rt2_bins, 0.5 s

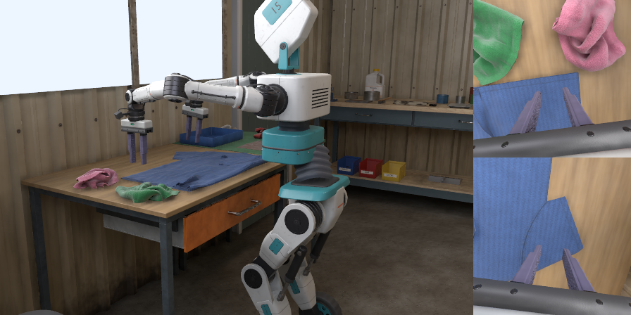R 665 -150 886, 14 0 -99, 99 1 14, 46. L 566 346 882, 0 0 -100, 100 1 0, 46. Base. Camera -736 1701 1303, 51 -83 -22, -85 -52 0

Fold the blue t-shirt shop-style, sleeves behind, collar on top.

0 128 128 128 128 128 128 164 128 128 128 128 128 128 163 145 128 128
